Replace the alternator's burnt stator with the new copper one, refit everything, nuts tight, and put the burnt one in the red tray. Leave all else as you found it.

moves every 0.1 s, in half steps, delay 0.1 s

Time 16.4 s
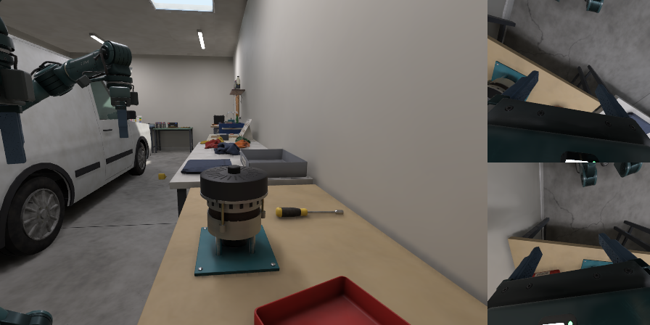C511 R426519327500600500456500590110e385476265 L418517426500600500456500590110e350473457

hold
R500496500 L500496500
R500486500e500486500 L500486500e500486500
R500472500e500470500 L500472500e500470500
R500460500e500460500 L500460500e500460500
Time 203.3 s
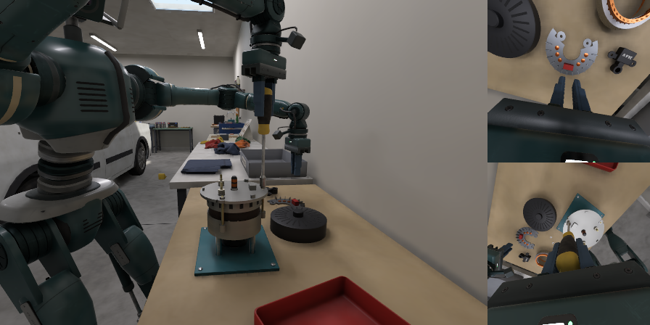C511 R516502393499600500456500410029e458447344 L551553461500600500477500597015e488484500

R502510501501378498500
R500510500501378498500e506516492
R500510500501378498500e506514492
R502510501503380500500e506518492
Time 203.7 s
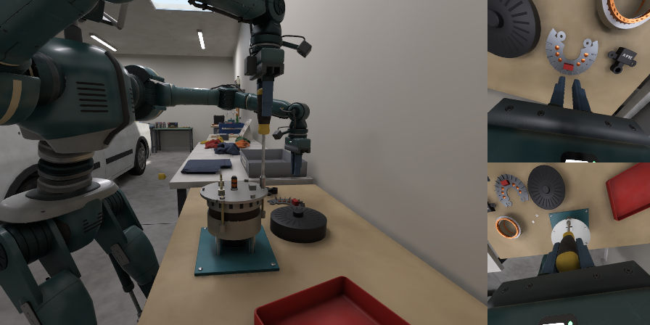C511 R515502393500600499551499414029e460450343 L551553461500600500477500597015e488484500

R502510501503380500500
R502510501503378500500
R502510501502378501500
R502510501502380501500
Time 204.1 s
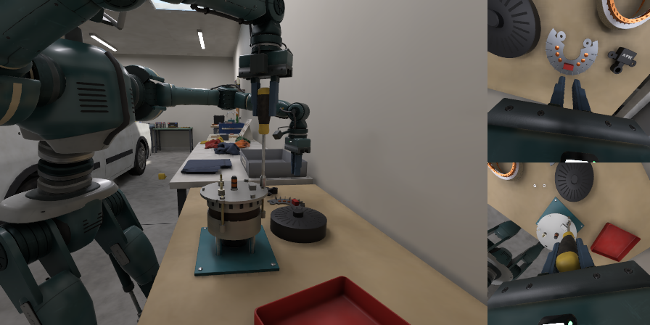C511 R516502393500600498597500474029e461454342 L551553461500600500477500597015e488484500

R500510503502380501500
R500510503503380500500
R500510503502378501500e505514496
R502510501502378501500e504512495
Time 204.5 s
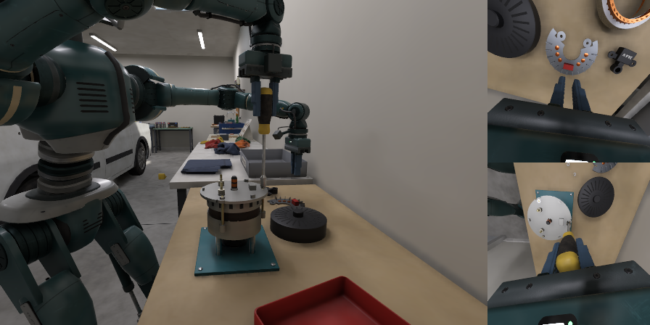C511 R516502393501600498582500558029e462456341 L551553461500600500477500597015e488484500

R500510503502378501500
R499510502502378501500
R499510502502380501500
R502510501502380501500
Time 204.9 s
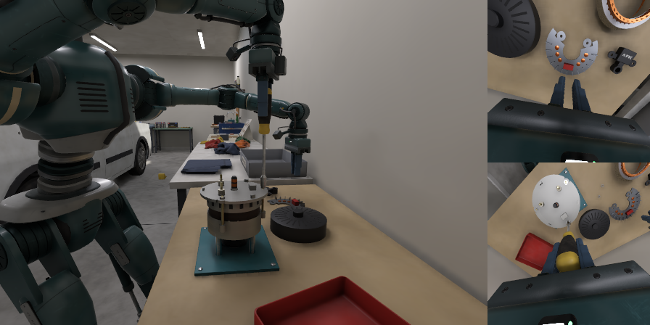C511 R516502393501600499508501600029e463459341 L551553461500600500477500597015e488484500

R502508501502386501500
R502500501502428501500
R500492500502480501500
R500490500500542500500
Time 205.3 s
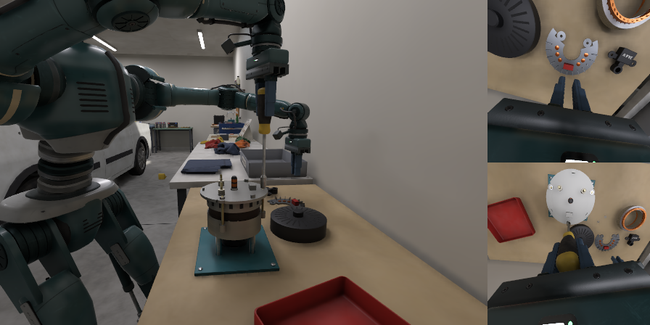C511 R516501394500600500457500590029e463460341 L551554461500600500477500597015e488484500

R498492499500592500500
R500498500500614500500e494484501
R500500500499618502500
R500500500499618502500
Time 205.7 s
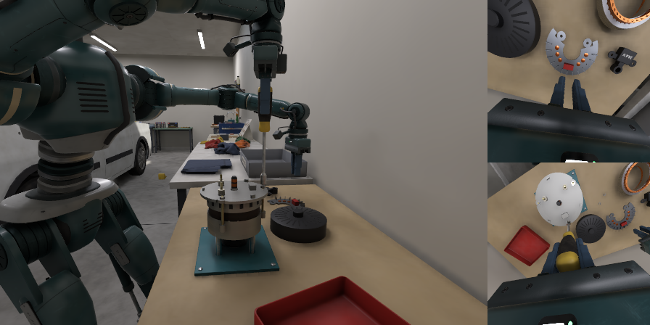C511 R516500394500600499542501591029e462458341 L551553461500600500477500597015e488484500

R498500499500618500500
R500500497500618500500
R498500499502620501500
R500500500500620503500
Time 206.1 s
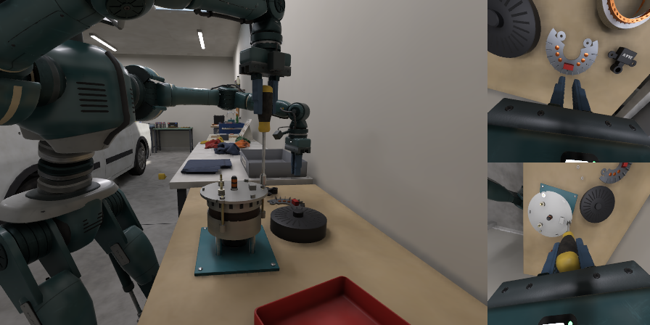C511 R516501393500600499593500536029e462456341 L551553461500600500477500597015e488484500

R500500500499620502500e494482505
R500500500499620502500
R498498499500618500500
R500500500500616500500
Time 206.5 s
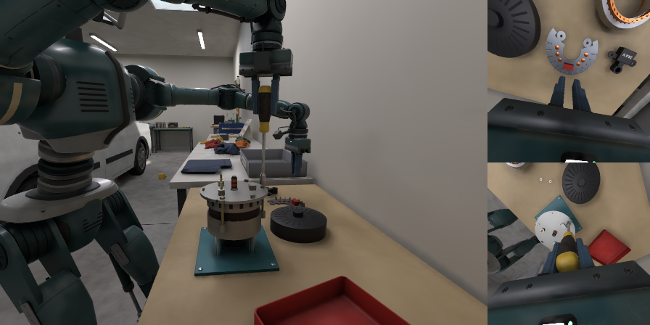C511 R516501393499600500581500442029e461452342 L551553461500600500477500597015e488484500

R501500498499618502500
R500500500499618502500
R500500500500620500500
R498500499500618500500e491478506
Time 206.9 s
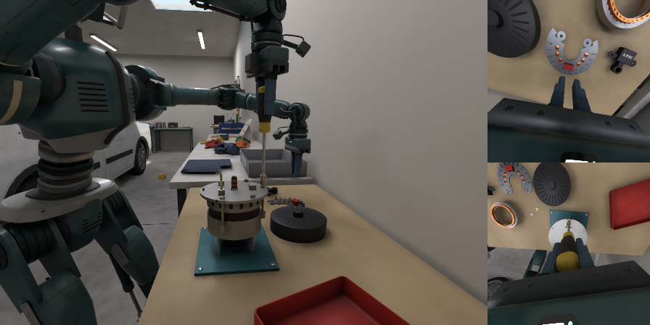C511 R516501393499600500517500401029e459450343 L551553461500600500477500597015e488484500

R498500499500616503500
R500500500500616503500
R500502500499612502500
R500506500500572500500
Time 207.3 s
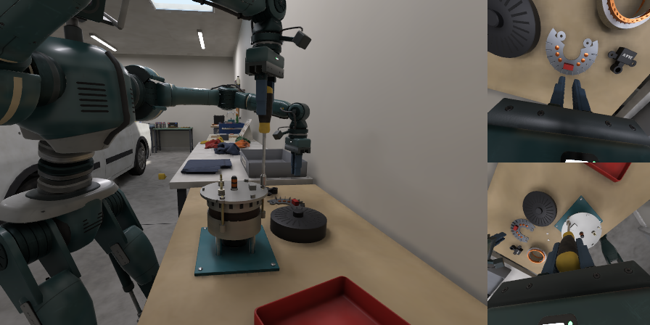C511 R516501393499600500437500422029e458446344 L551553461500600500477500597015e488484500

R499512502500524500500
R498510499
hold
hold
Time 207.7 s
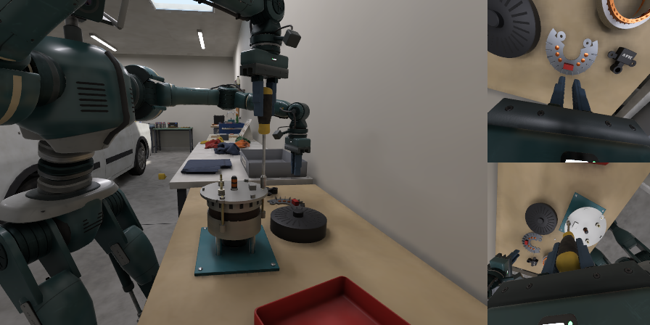C511 R516502393500600501429501430029e457445344 L551553461500600500477500597015e488484500

R500510500499454502500
R500510500500408500500
R501510498500390500500
R503510500500388500500
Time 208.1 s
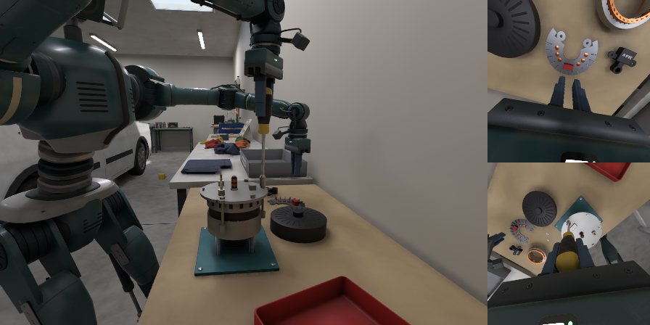C511 R515502393499600500483500401029e459448343 L551553461500600500477500597015e488484500

R503510500501388498500e506516495
R503510500501388498500e505512494
R502510501501386498500
R502510501501386498500
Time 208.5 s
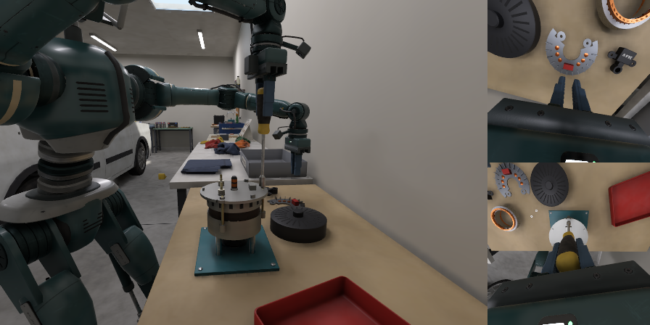C511 R516502393499600499551500414029e460451343 L551553461500600500477500597015e488484500

R502510501503386500500
R503510502503388500500
R503510502503388500500
R502510501503386500500
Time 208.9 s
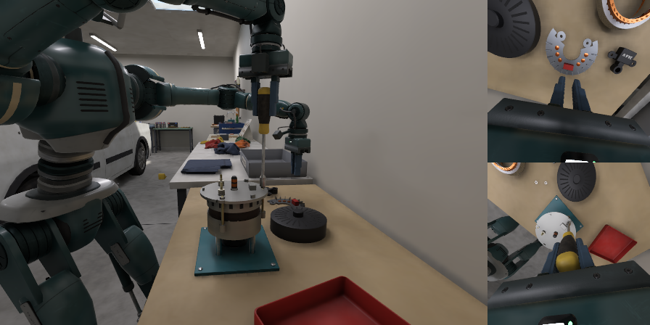C511 R516502393500600498598500480029e461454342 L551553461500600500477500597015e488484500

R502510501504386501500
R500510503504386501500e503514492
R500510503502388501500e502510497
R499510504502388501500
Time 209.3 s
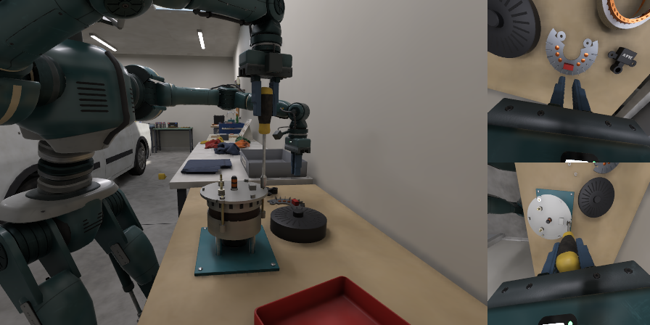C511 R516502393501600498582500558029e462456341 L551553461500600500477500597015e488484500

R500510503503388502500
R500510503503388502500
R500508503502386501500
R499508502502394501500
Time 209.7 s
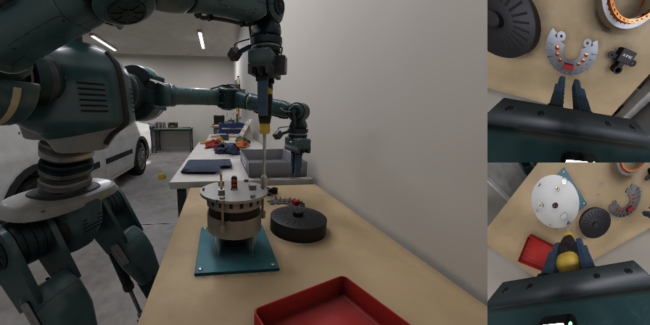C511 R516502393501600499513501599029e463459341 L551553461500600500477500597015e488484500

R499508502502434501500
R499508502502474501500
hold
hold
